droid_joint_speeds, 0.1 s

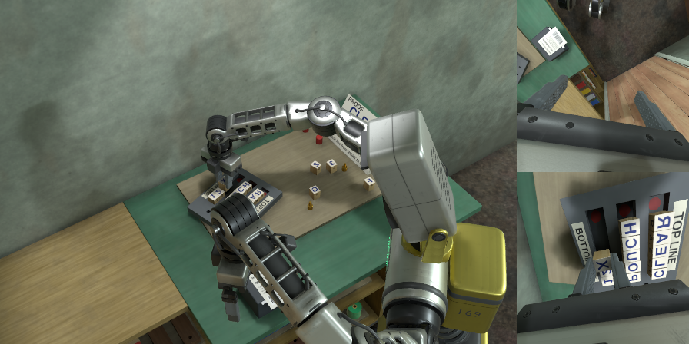R joints 97 33 -117 49 -70 77 127, 588 -328 72, 0 0 -100, -91 42 0, 25. L joints -21 144 55 82 139 -110 37, 372 233 448, 0 0 -100, 0 100 0, 110. Torso joints 381. Base. Camera 160 836 1453, 18 -65 -74, -97 -23 -4

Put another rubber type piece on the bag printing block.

[-0.02, 0.00, 0.05, 0.00, -0.04, 0.02, 0.01, 1.00, 0.00, 0.00, 0.00, -0.01, 0.00, 0.00, -0.01, 0.00, -0.001, 0.000, 0.000, 0.00]
